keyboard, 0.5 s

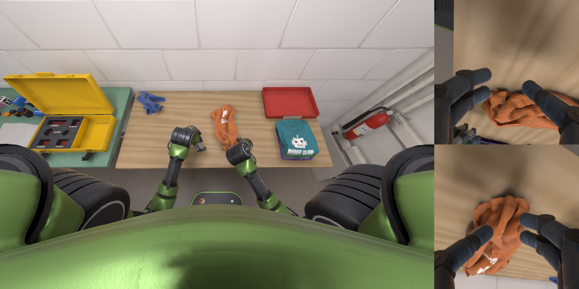R 99 738 309, -20 92 34, -86 1 -51, 29, tips 0 -24 145, 12 23 146, -12 22 146. L -85 737 328, 31 95 0, -24 8 97, 35, tips 0 26 146, 12 -25 147, -12 -26 146. Base. Head 0 66. Camera 839, 0 91 41, 100 0 0

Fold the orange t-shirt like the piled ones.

R> d15 f6 w23 k5 q14 l7 x14 thumb 0 6 -1 index 0 -5 -1 middle 0 -6 -1
